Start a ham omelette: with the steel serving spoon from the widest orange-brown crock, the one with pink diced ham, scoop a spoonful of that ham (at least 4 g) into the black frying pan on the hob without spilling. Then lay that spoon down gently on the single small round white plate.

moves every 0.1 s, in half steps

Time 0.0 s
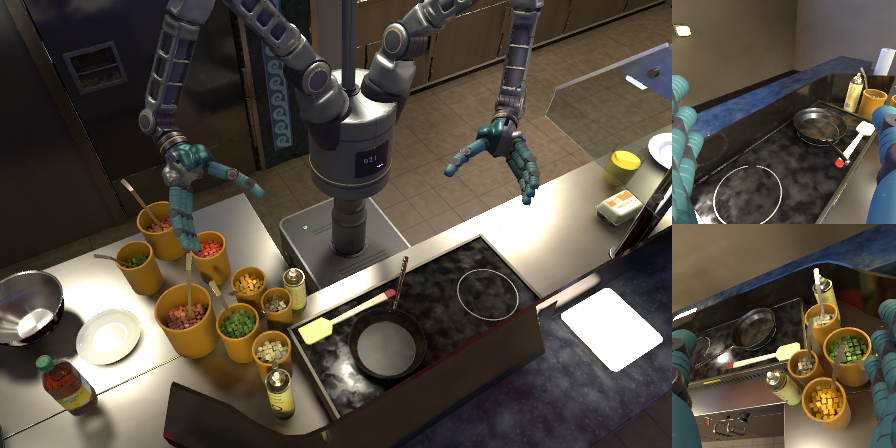C550 R422769484557535426419541457202t500381732i537616735m500616735r463616735e423649594 L616771519466507406406498534202t500620732i537383734m500383734r463383734e637662641

R501496504 L501496504
Rt500506500i500494500m500494500r500494500
R499498506502504498500t500511500i500489500m500489500r500489500
R495502507503508495500t500511500i500489500m500489500r500489500
R491504510505512493500t500509499i500489499m500489499r500489499
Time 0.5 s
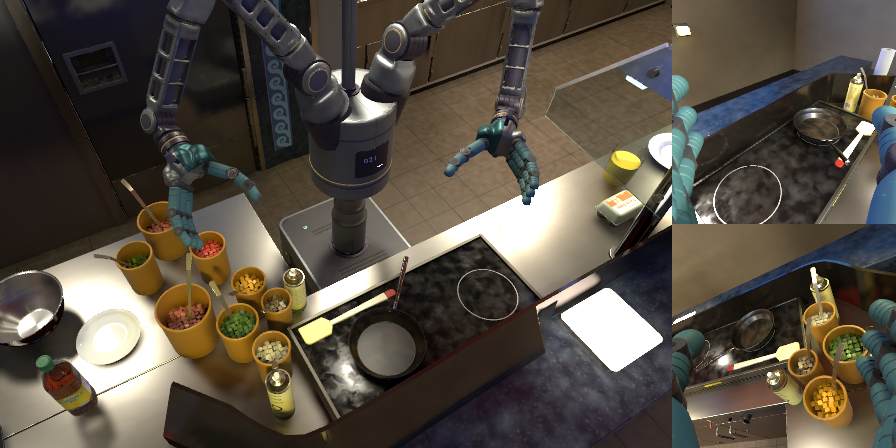C550 R421770485556536425419543461184t500392732i537604735m500604735r463605735e423649594 L616771519466507406406498534202t500620732i537383734m500383734r463383734e637661641

R488506512509516490500t500507499i500489499m500489499r500489499
R486510513510520488500t500506500i500489500m500489500r500489500
R484514515512522486500t500507500i500488500m500488500r500488500
R480516515513526484500t500508500i500487500m500487500r500487500
R478516514515528483500t500508500i500488500m500488500r500488500 L500498502
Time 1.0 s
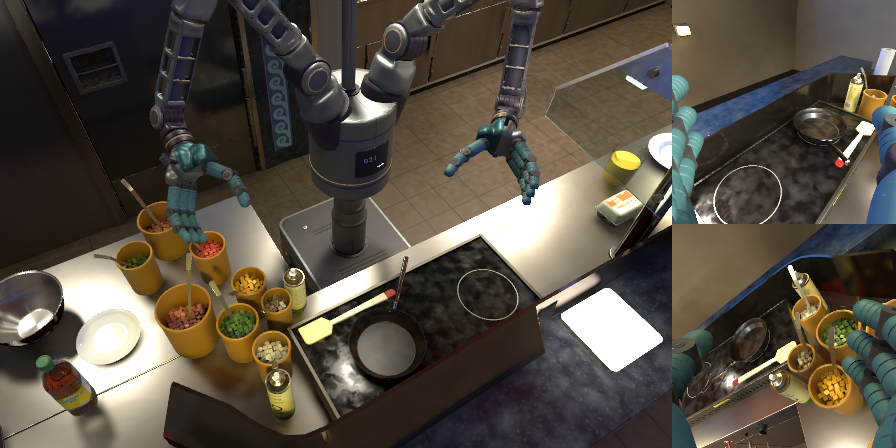C550 R417774487546537419419555479158t500401732i537587734m500587734r463587734e424648596 L616771519466507406406498534202t500620732i537383734m500383734r463383734e637661641

R480518514515528483500t500509499i500488500m500488500r500488500
R480518514515528483500t500509499i500488500m500488500r500488500
R478518514515528483500t500510500i500488500m500488500r500488500
R478518512516528485500t500510500i500488500m500488500r500488500
R480520512516528485500t500511500i500488500m500488500r500488500
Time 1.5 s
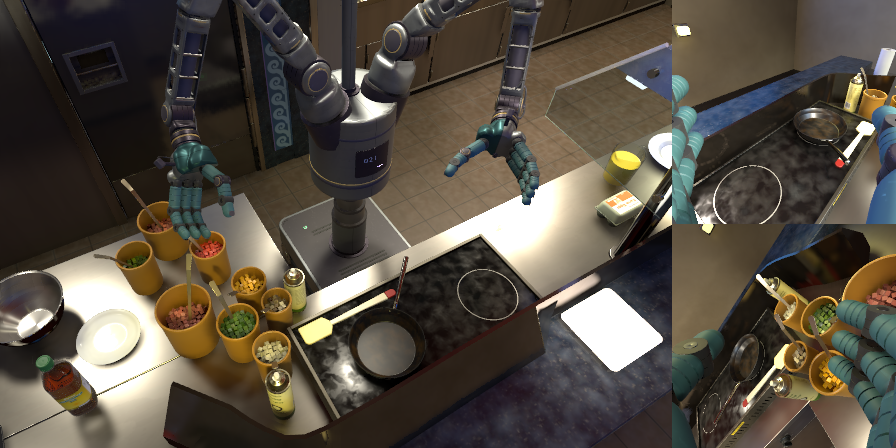C550 R410781489530543415429570511123t500416732i537567734m500567734r463567734e427646598 L616771519466507406406498534202t500620732i537383734m500383734r463383734e637661641

R479520510516528485500t500512500i500488500m500488500r500488500
R479522510515528483500t500512500i500488500m500488500r500488500
R477522508515528483500t500512500i500488500m500488500r500488500
R477522508515528483500t500511500i500488500m500488500r500488500
R479520508516528485500t500512500i500488500m500488500r500488500
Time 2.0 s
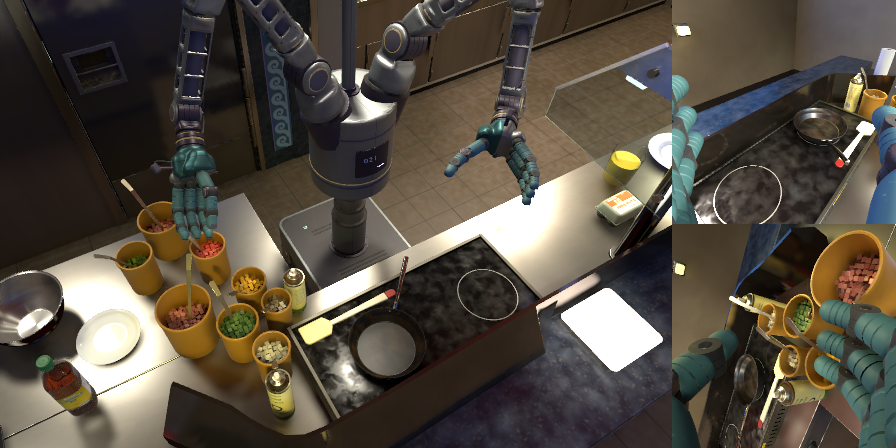C550 R404787491517550415445576534092t500431732i537551734m500551734r463551734e429645599 L616771519466507406406498534202t500620732i537383734m500383734r463383734e637661641

R479520508516528485500t500512500i500488500m500488500r500488500
R479522506516528485500t500512500i500488500m500488500r500488500
R479524506515528483500t500512500i500488500m500488500r500488500
R478524504515528483500t500512500i500490500m500490500r500490500
R476524504516528485500t500512500i500495500m500495500r500495500
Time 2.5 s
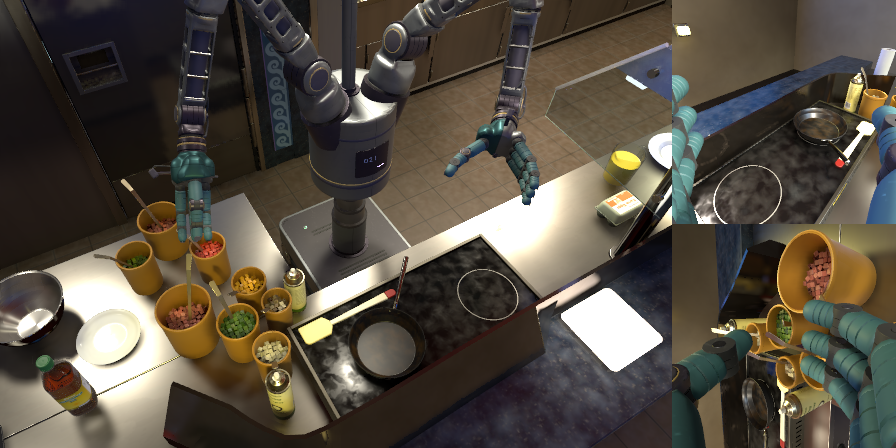C550 R397795491504561421471577558054t500450732i537532735m500532735r463532735e431644599 L616771519466507406406498534202t500620732i537383734m500383734r463383734e637661641

R478524504516526485500t500512500i500496500m500496500r500496500
R480522503514524486500t500512500i500498500m500498500r500498500
R482518501512522488500t500512500
R486512502511518492500t500503499i500498500m500498500r500498500
R490508502507512495500t500510496i500494498m500494498r500494498
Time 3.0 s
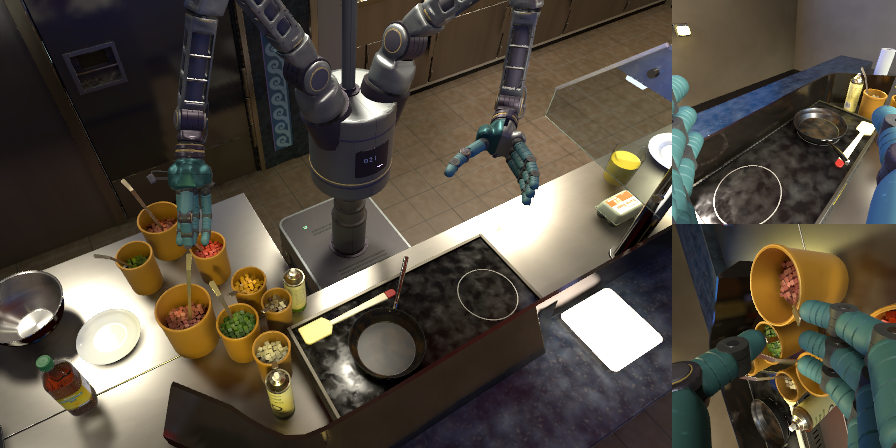C550 R392802492497570428492571570037t500464732i537529734m500529734r463529734e430645598 L615771519466507406406498534202t500620732i537383734m500383734r463383734e637661641

R494502503504508497500t500504500i500501500m500501500r500501500
R496500503502504498500t500508498i500497499m500497499r500497499
Rt500498502i500503501m500503501r500503501
Rt500500501i500500501m500500501r500500501
Rt500498502i500503501m500503501r500503501
hold
Ri500501500m500501500r500501500
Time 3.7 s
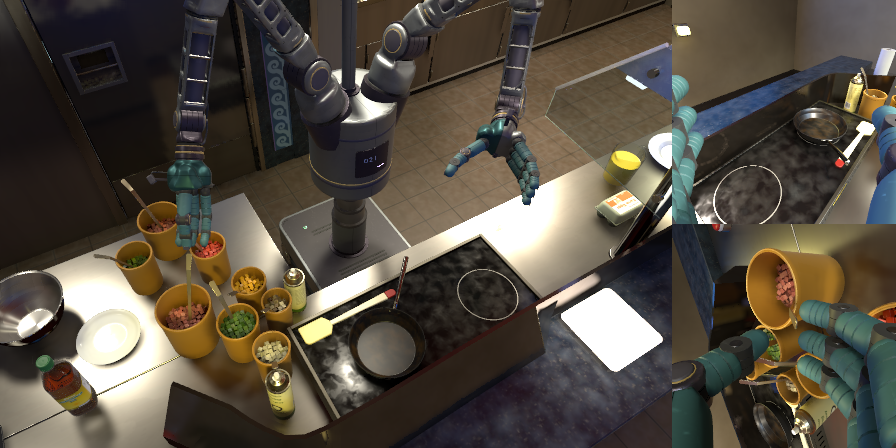C550 R392803491497571429495571571034t500467732i537530735m500530735r463530735e430645597 L616771519466507406406498534202t500620732i537383734m500383734r463383734e637661641

hold
R501492506
hold
R501492506
hold
hold
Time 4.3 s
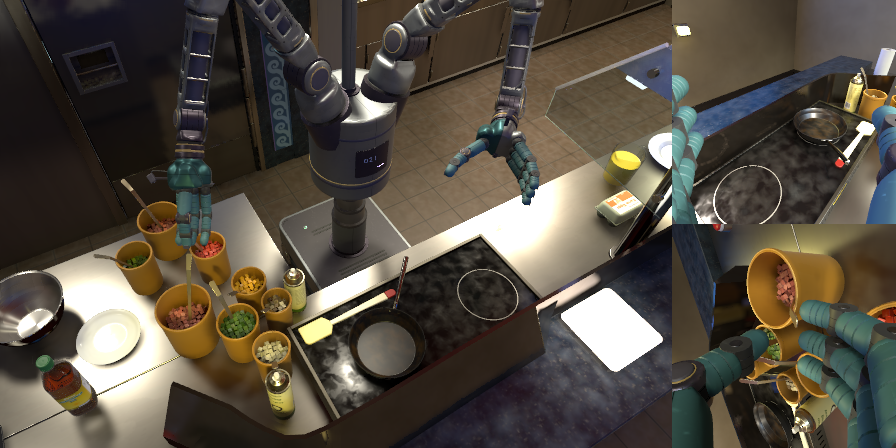C550 R392802492497571429495571571034t500467732i537530735m500530735r463530735e431644598 L616771519466507406406498534202t500620732i537383734m500383734r463383734e637661641

R498506498500502500500
R494518491t500501500
R493528481i500499500m500499500r500499500
R492532475t500503500i500497500m500497500r500497500
R495532472t500503499i500498500m500498500r500498500
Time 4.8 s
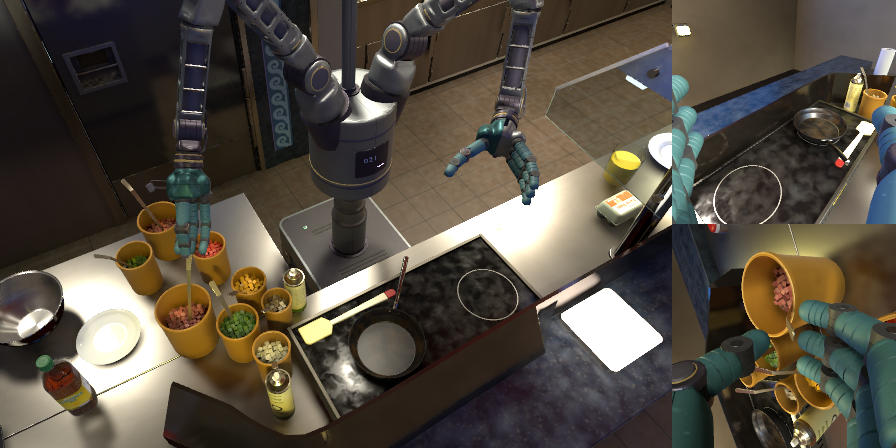C550 R390809487496571430496570571031t500469732i537528735m500528735r463528735e426648593 L615771519466507406406498534202t500620732i537383734m500383734r463383734e637661641

R499528472t500510497i500495499m500495499r500495499
R500520478t500504500i500496500m500496500r500496500
R502512486t500506498i500496499m500496499r500496499
R499504494t500499501i500499500m500499500r500499500
R500500498t500502500i500498500m500498500r500498500
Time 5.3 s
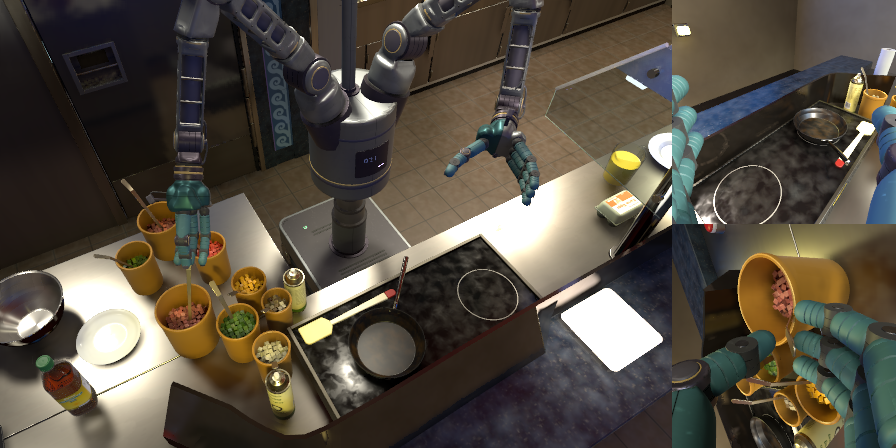C550 R390814482496571429496570571021t500475731i537524734m500524734r463524734e421653587 L616771519466507406406498534202t500620732i537383734m500383734r463383734e637661641

Rt500511496i500494498m500494498r500494498
Rt500500501i500500501m500500501r500500501
Rt500508498i500496499m500496499r500496499
Rt500496503i500501501m500501501r500501501
Rt500501502i500496501m500496501r500496501
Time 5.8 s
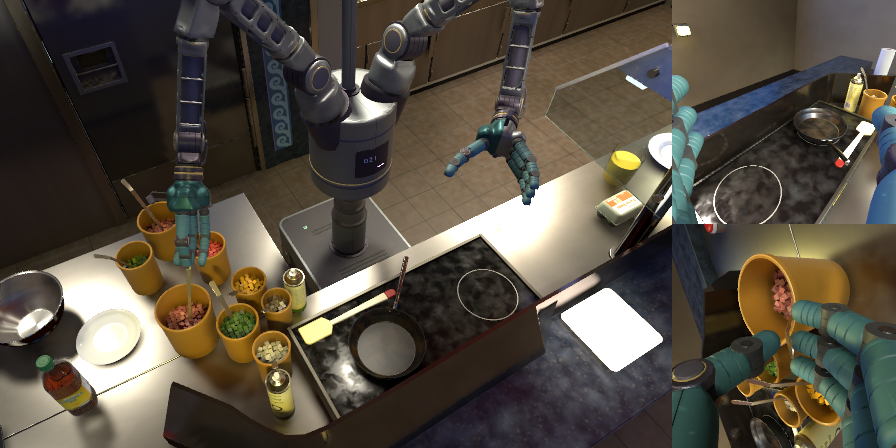C550 R390814482496571429496570571012t500480730i537521734m500521734r463521734e421653587 L616771519466507406406498534202t500620732i537383734m500383734r463383734e637661641

Rt500500502i500497501m500497501r500497501
Rt500503501i500496500m500496500r500496500
Rt500505500i500494500m500494500r500494500
Rt500505500
Rt500505500i500495500m500495500r500495500
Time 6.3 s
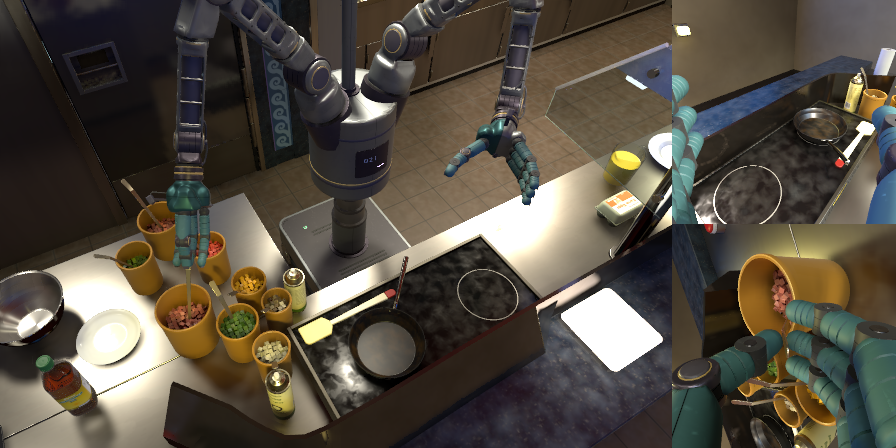C550 R390814482496571429496570571002t500484732i537514735m500514735r463514735e421653587 L616771519466507406406498534202t500620732i537383734m500383734r463383734e637661641

Rt500505500i500494500m500494500r500494500
Rt500507497i500496498m500495498r500496498
Rt500516491i500492496m500490495r500492496
Rt500525486i500489494m500485493r500489494
R501492506
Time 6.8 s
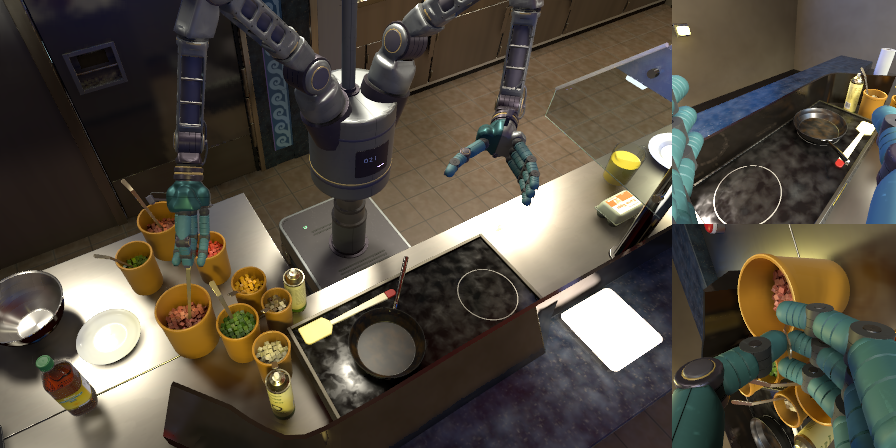C550 R390814482496571429496570571000t500491729i537502730m500515735r463502730e421653587 L616771519466507406406498534202t500620732i537383734m500383734r463383734e637661641

R501490508t500520490i500494497m500481492r500494497
R502484512i500497499m500479491r500497499
R502480514t500517492m500478491
R501474520498500500500
R502470524496500499500
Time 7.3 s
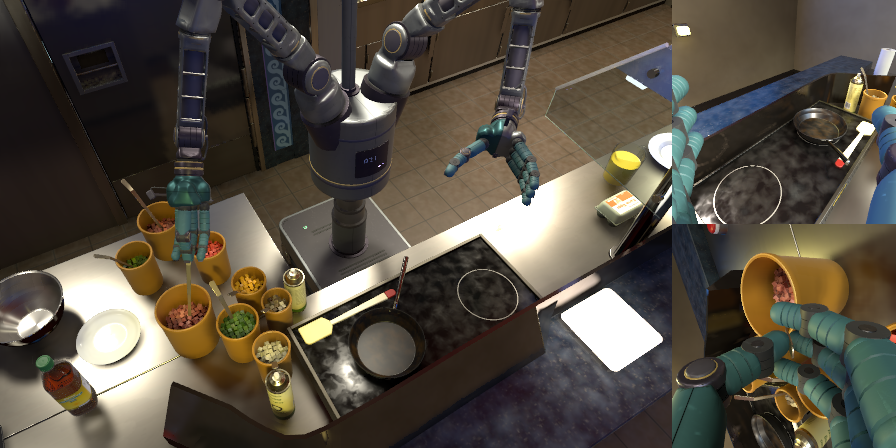C550 R390811484496570429496571570000t500493729i537498728m500517736r463498728e423651589 L616771519466507406406498534202t500620732i537383734m500383734r463383734e637661641

R502466526494502499500i500499500m500476490r500499500
R503466528494502499500
R503464528493502497500
R503464528491502497500
R503464528491502497500
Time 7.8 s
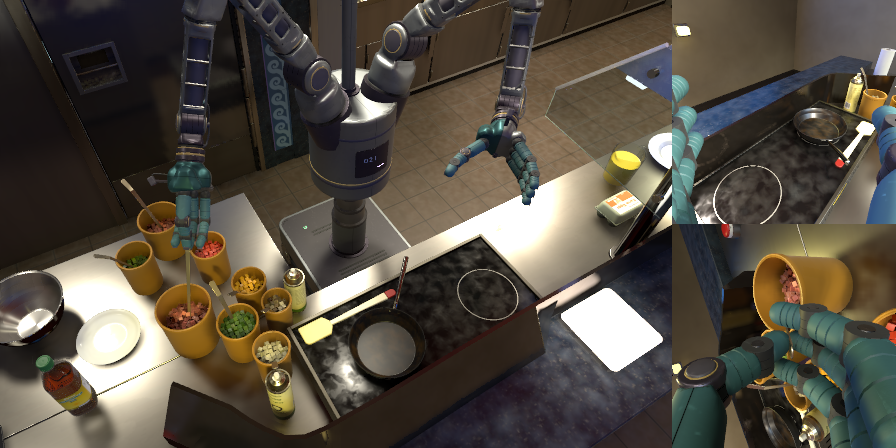C550 R391803491495566425498575566000t500493729i537497728m500517736r463497728e428646595 L616771519466507406406498534202t500620732i537383734m500383734r463383734e637661641

R503466530491502497500
R503466530488502498500
R503470528483502497500m500475489
R505476528481502497500
R503480528477504498500
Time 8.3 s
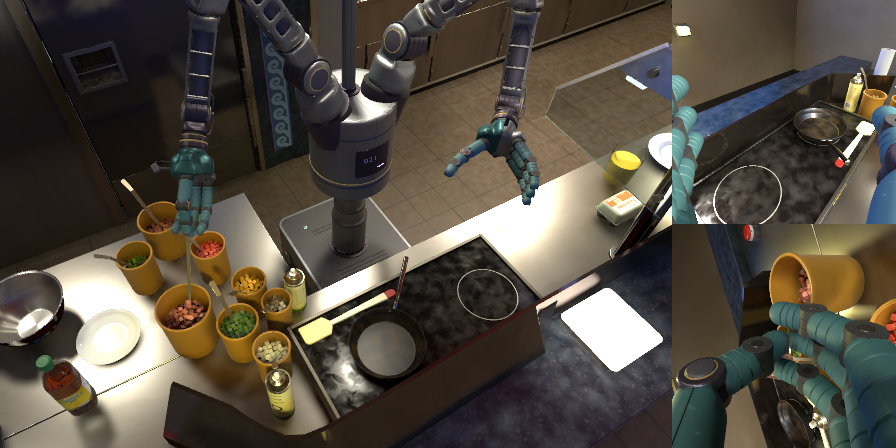C550 R391795497494557418502582557000t500492729i537497728m500517736r463497728e431644600 L616771519466507406406498534202t500620732i537383734m500383734r463383734e637662641

R499480529475502498500
R494482527473498498500
R488480526473494498500
R486480525473492498500e438538484
R480478526474490500500e437540486
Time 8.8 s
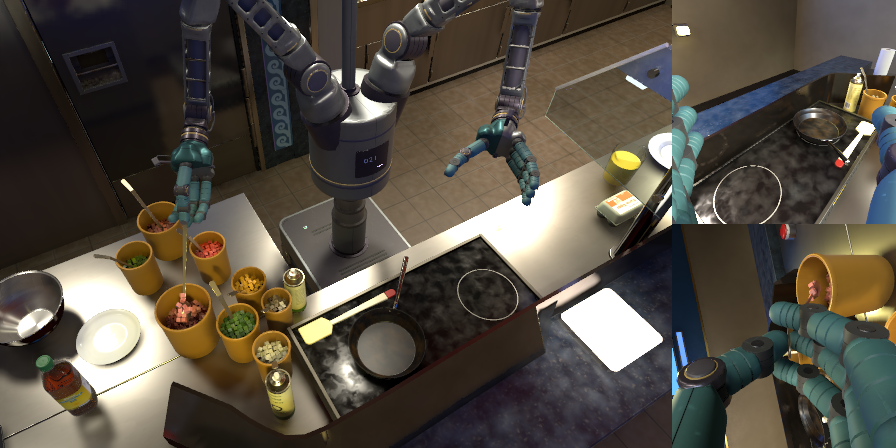C550 R389790503497538408501592538000t500492729i537497728m500517736r463497728e422649597 L616771519465507406406498534202t500620732i537383734m500383734r463383734e637661640

R478474526474488500500t500517492m500474489
R476466526474486500500
R470460525475484498500
R470458525479484497500
R471460523482486499500i500499500m500473488r500499500
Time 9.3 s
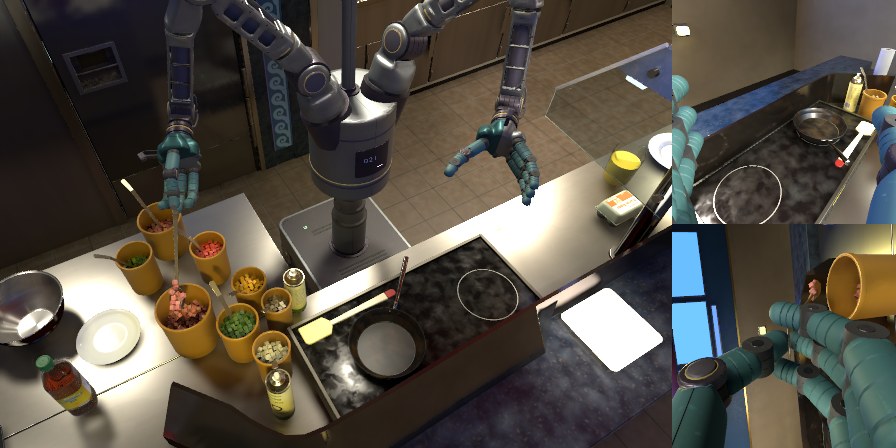C550 R382781509509521403499598520000t500492730i537497728m500517736r463497728e411656596 L615771519465507406406498534202t500620732i537383734m500383734r463383734e637662640

R478466516486490500500
R486478511490494500500
R495488505
hold
hold
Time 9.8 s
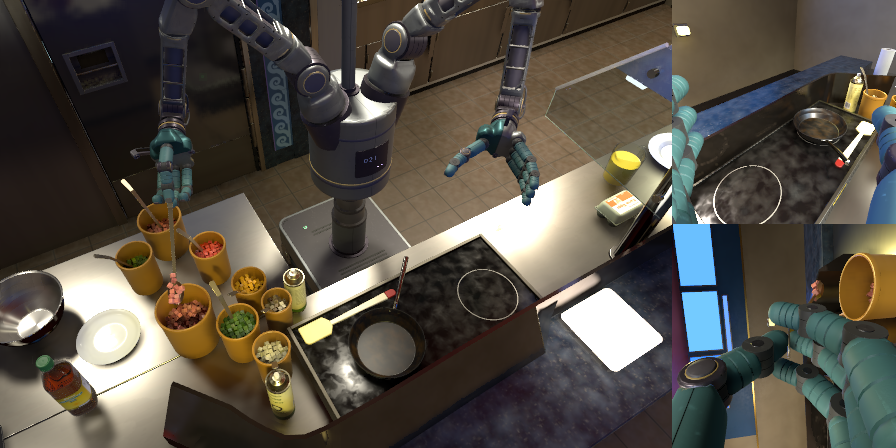C550 R380777510513516402498599515000t500492730i537496728m500517736r463496728e408659596 L616771519466507406406498534202t500620732i537383734m500383734r463383734e637662640

R501496504
Rm500472487
hold
hold
hold
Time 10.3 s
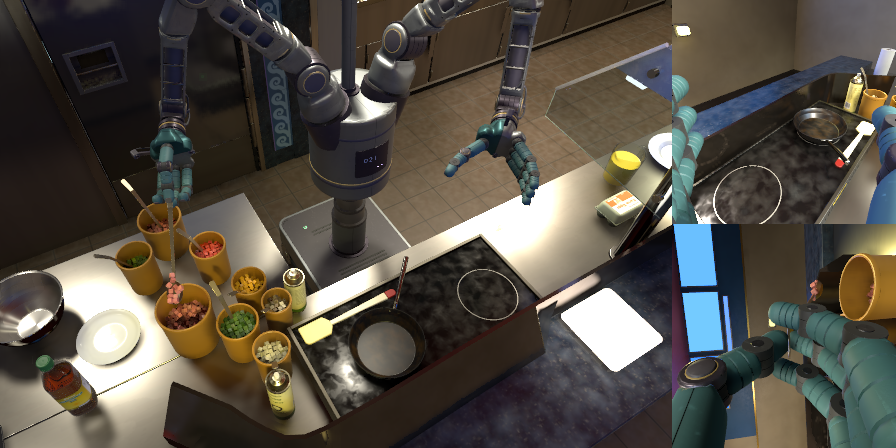C550 R379777510512515402498599515000t500492730i537496728m500517736r463496728e407659596 L616771519466507406406498534202t500620732i537383734m500383734r463383734e637662640

hold
hold
hold
Rt500516492m500471487
hold
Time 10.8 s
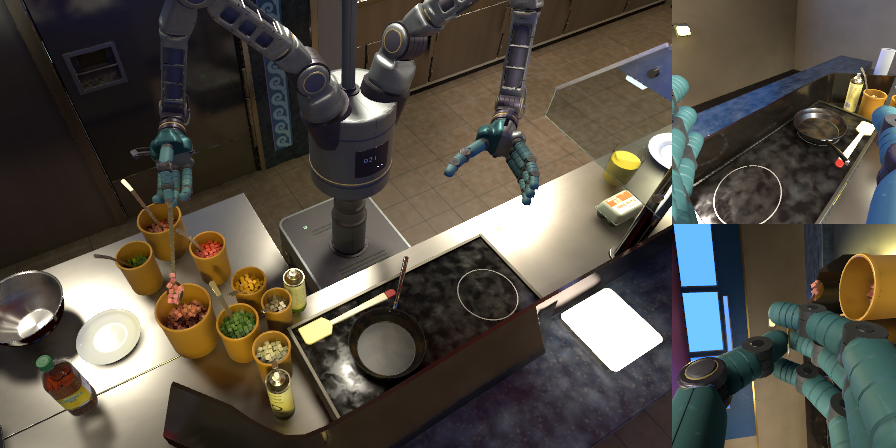C550 R380777510512515402498599515000t500492730i537496728m500517736r463496728e407659596 L616771519466507406406498534202t500620732i537383734m500383734r463383734e637662640

hold
hold
hold
hold
hold
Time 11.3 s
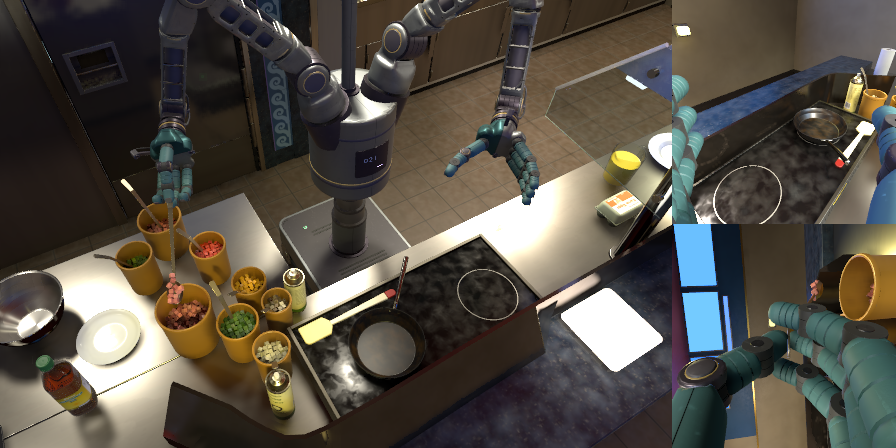C550 R380777510512515402498599515000t500492730i537496728m500517736r463496728e407659596 L616771519466507406406498534202t500620732i537383734m500383734r463383734e637662640

hold
hold
hold
Rt500515493m500470486
hold
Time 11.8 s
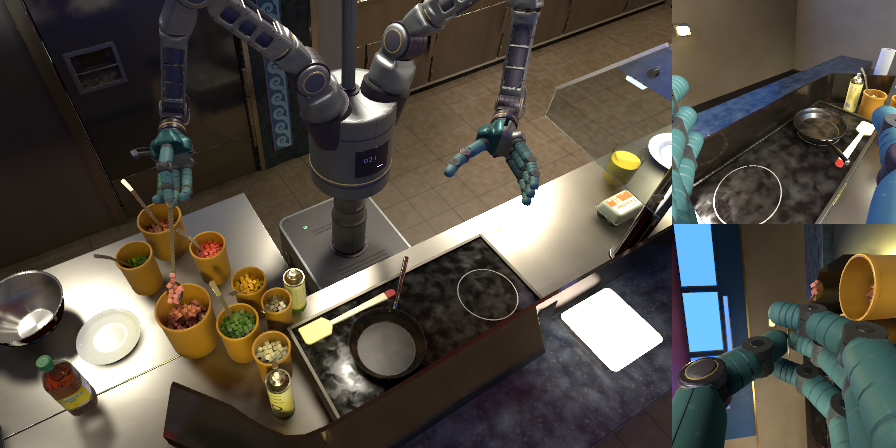C550 R380777510512515402498599515000t500492730i537496728m500516736r463496728e407659596 L616771519466507406406498534202t500620732i537383734m500383734r463383734e637662640

hold
hold
hold
hold
hold
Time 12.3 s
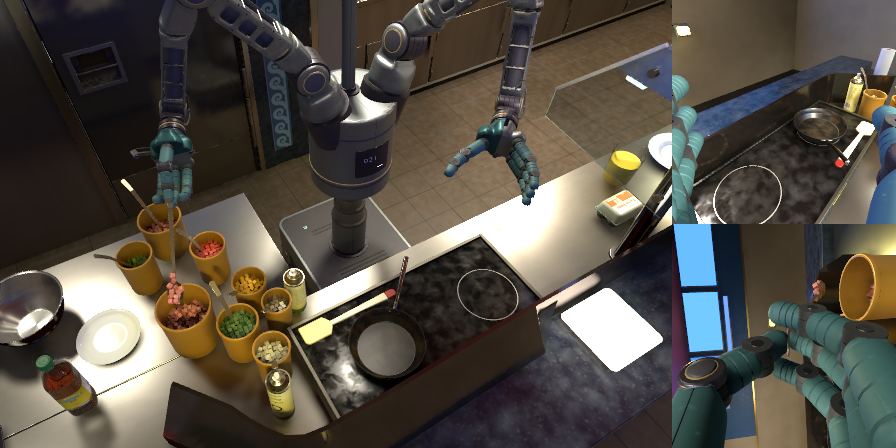C550 R380777510512515402498599515000t500492730i537496728m500516736r463496728e407659596 L616771519466507406406498534202t500620732i537383734m500383734r463383734e637662640

hold
hold
hold
hold
hold
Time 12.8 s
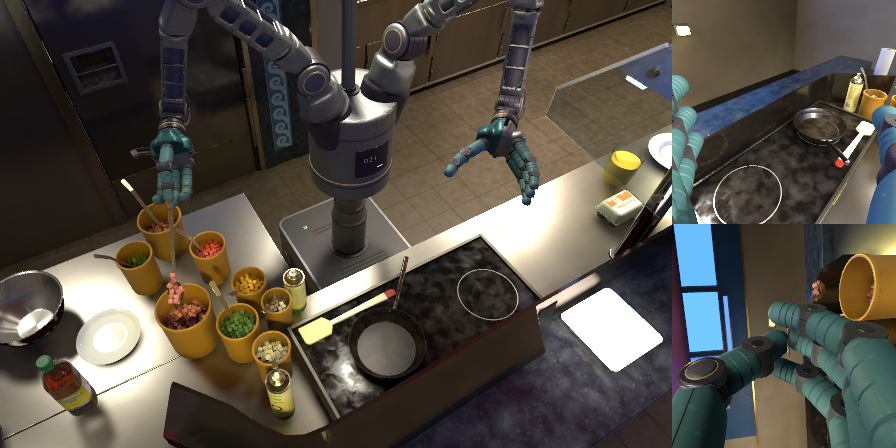C550 R380777510512515402498599515000t500492730i537496728m500516736r463496728e407659596 L616771519466507406406498534202t500620732i537383734m500383734r463383734e637662640

hold
Rt500515493m500469485
hold
hold
hold
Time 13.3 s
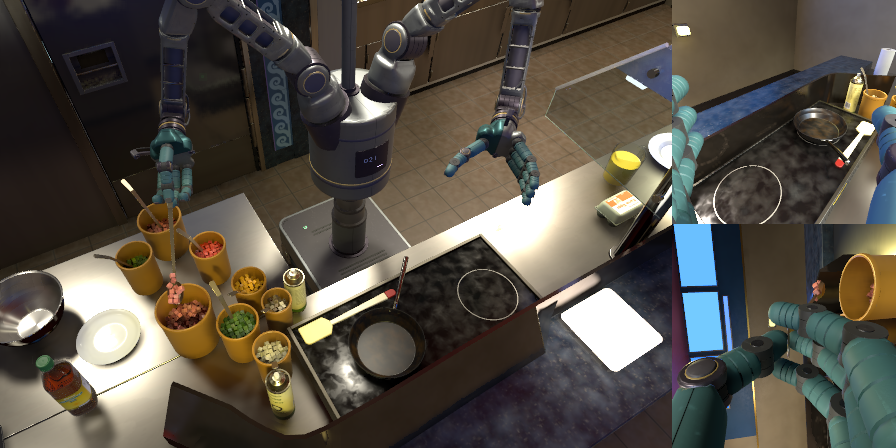C550 R380777510512515402498599515000t500492730i537496728m500516736r463496728e407659596 L616771519466507406406498534202t500620732i537383734m500383734r463383734e637662640

hold
hold
hold
hold
hold
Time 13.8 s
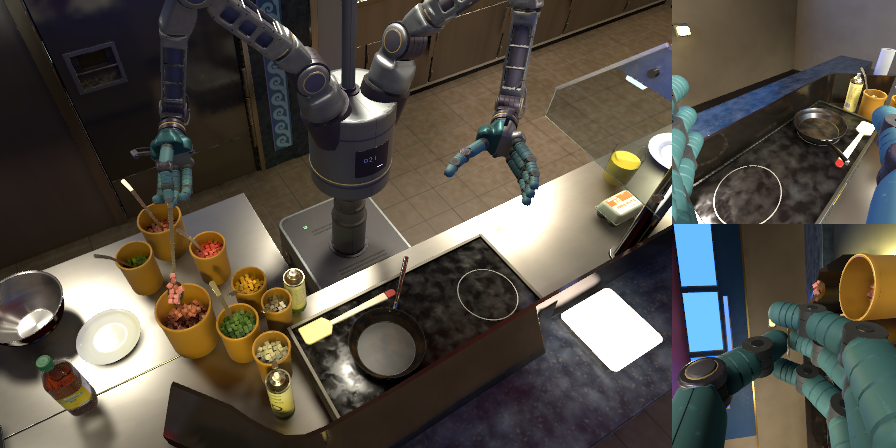C550 R380777510512515402498599515000t500492730i537496728m500516736r463496728e407659596 L616771519466507406406498534202t500620732i537383734m500383734r463383734e637662640

hold
hold
hold
hold
Rt500514494m500468484
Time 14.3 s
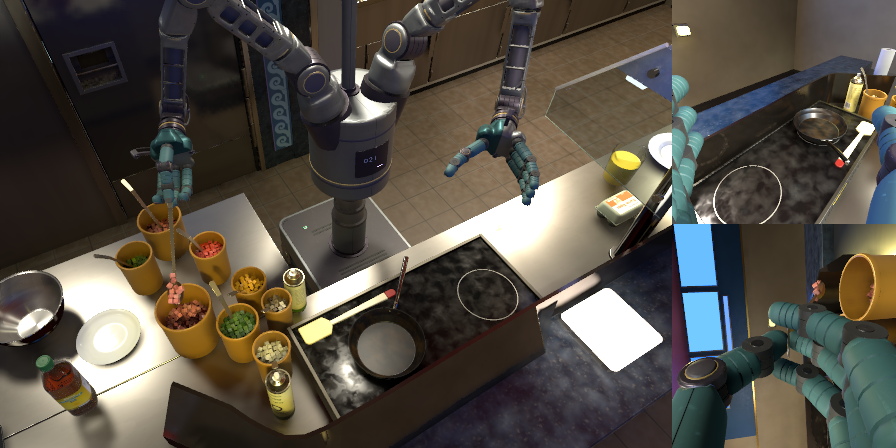C550 R380777510512515402498599515000t500492730i537496728m500516736r463496728e407659596 L616771519466507406406498534202t500620732i537383734m500383734r463383734e637662640

hold
hold
hold
hold
hold
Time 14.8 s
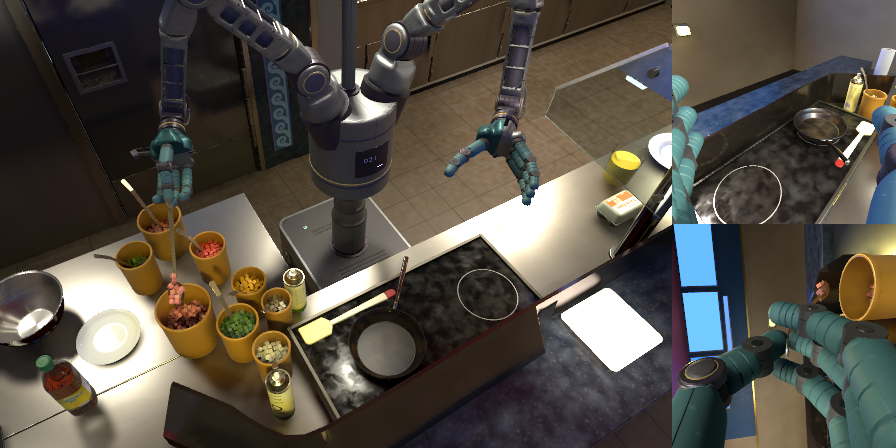C550 R380777510512515402498599515000t500491731i537496728m500516736r463496728e407659596 L616771519466507406406498534202t500620732i537383734m500383734r463383734e637662640

hold
hold
hold
hold
hold
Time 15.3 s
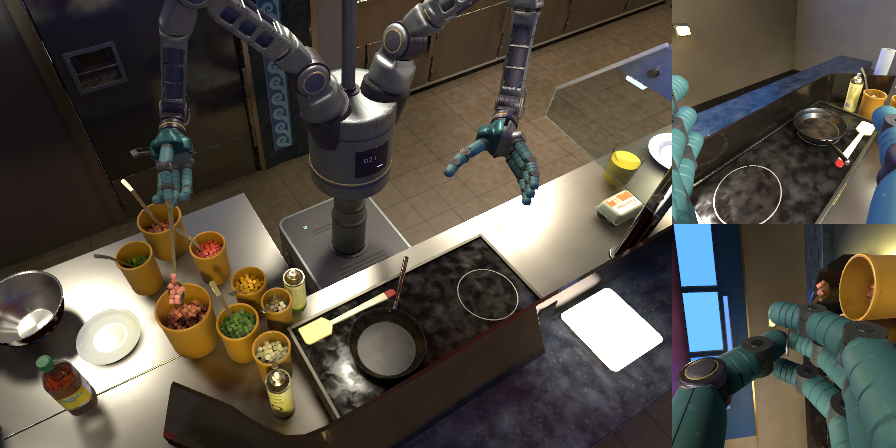C550 R380777510512515402498599515000t500491731i537496728m500516736r463496728e407659596 L616771519466507406406498534202t500620732i537383734m500383734r463383734e637662640

hold
hold
hold
hold
hold
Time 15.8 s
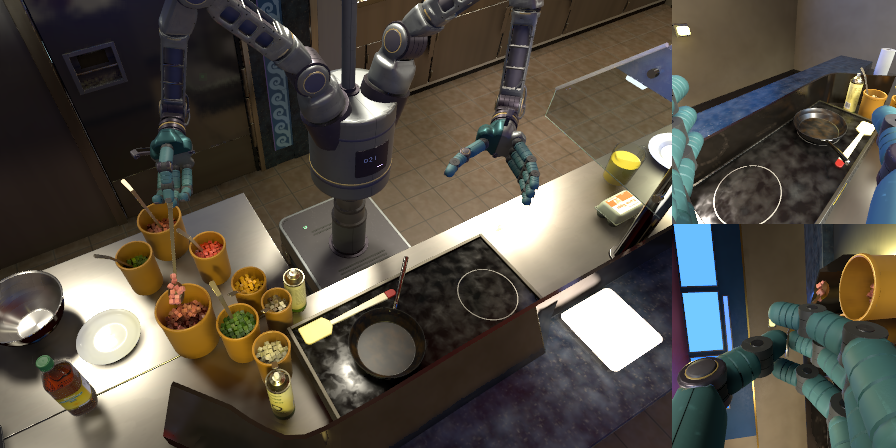C550 R380777510512515402498599515000t500491731i537496728m500516736r463496728e407659596 L616771519466507406406498534202t500620732i537383734m500383734r463383734e637662640

hold
hold
R501494504498498500500
R502490502496496501500
R506482499498496500500
